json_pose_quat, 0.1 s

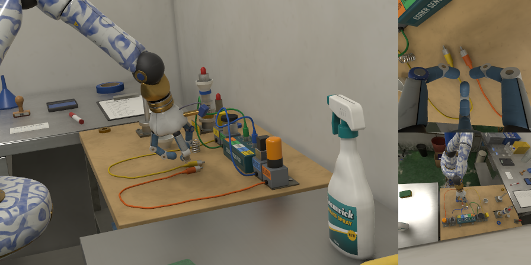R 547 122 47, 25 23 -94, -70 -63 -34, 20, tips 0 -18 133, 16 9 133, -16 9 132. Base. Camera 353 -1364 535, 16 95 -28, 98 -19 -9
{"arm": {"position": [0.547, 0.122, 0.047], "rotation": [0.158, -0.899, 0.403, -0.066], "gripper": 0.020, "thumb": [0.000, -0.018, 0.133], "index": [0.016, 0.009, 0.133], "middle": [-0.016, 0.009, 0.132]}, "base": [0.000, 0.000, 0.000]}

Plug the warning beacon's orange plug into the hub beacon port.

{"arm": {"position": [0.547, 0.121, 0.045], "rotation": [0.160, -0.899, 0.403, -0.066], "index": [0.016, 0.009, 0.132]}}
